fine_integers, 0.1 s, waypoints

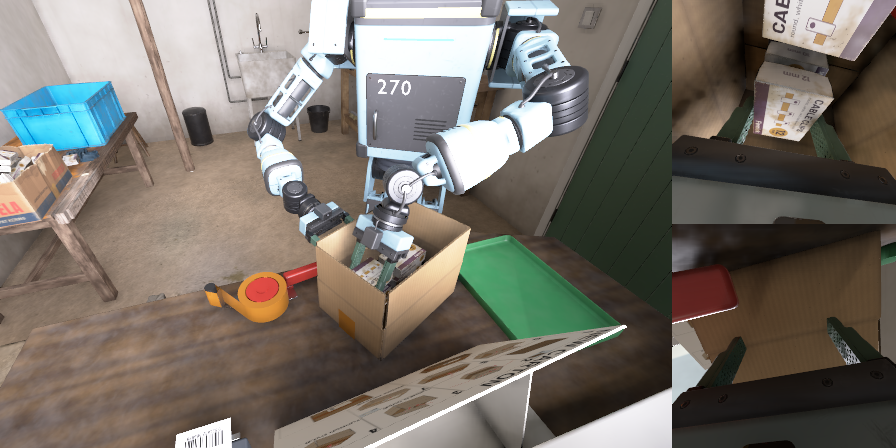R 461 -81 91, 48 85 -21, -87 49 1, 100. L 567 -7 101, 37 -21 -91, 50 87 0, 65. Base. Camera 1029 84 586, -76 -26 -59, -31 95 -2
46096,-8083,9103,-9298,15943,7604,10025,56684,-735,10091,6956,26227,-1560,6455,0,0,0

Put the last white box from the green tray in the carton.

46061,-8065,9110,-9297,15940,7604,10025,56684,-735,8691,6963,26201,-1557,7455,35,-35,2
